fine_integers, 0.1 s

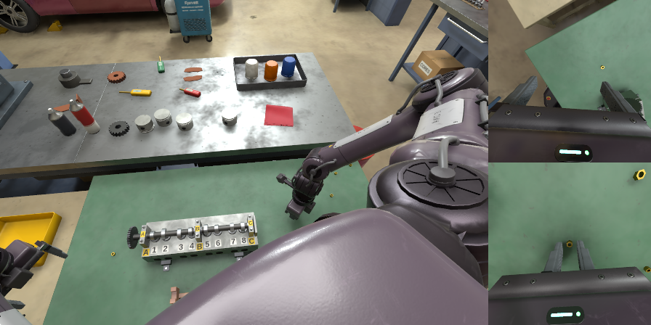R 269 -387 28, 0 0 -100, 29 -96 0, 24. L 479 305 182, 0 0 -100, 50 -87 0, 110. Base. Head -36 54. Camera 113 -45 792, 47 -34 -81, -59 -81 0
26938,-38680,2805,-31061,-4528,-29,2372,47921,30457,18244,30347,8064,-23,11000,0,0,0,-6284,9419

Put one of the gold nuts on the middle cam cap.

26928,-38727,1632,-31065,-4468,-4,2372,47921,30465,18241,30330,8059,-36,11000,-6,-14,-5,-6281,9420
